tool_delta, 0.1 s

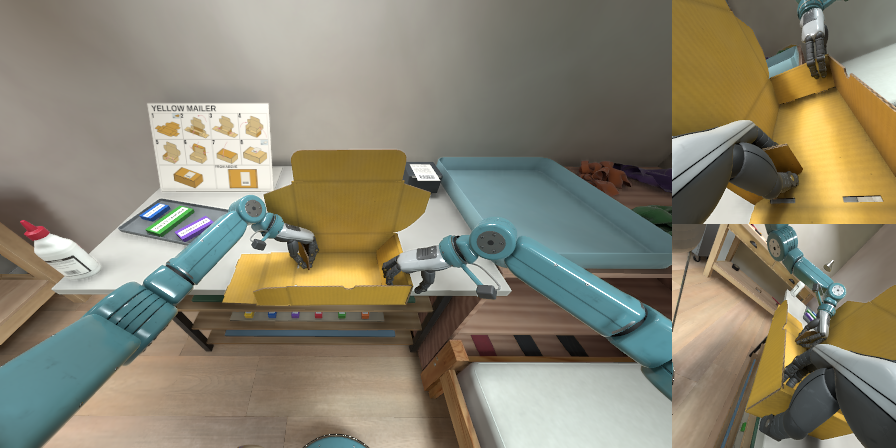R 166 474 306, -6 100 3, -95 -7 30, 51, tips 16 14 125, 21 79 126, 4 80 125. L -83 512 403, 14 96 -24, -89 2 -46, 0, tips 16 -38 124, 21 -52 126, 5 -51 123. Base. Head 0 42. Camera 1429, 0 67 74, 100 0 0

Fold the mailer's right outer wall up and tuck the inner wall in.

R493508501500503475499t500500500i500500500m500500500 L497505517498503499500t500488495i499509496m500501501 B500500500 E501500
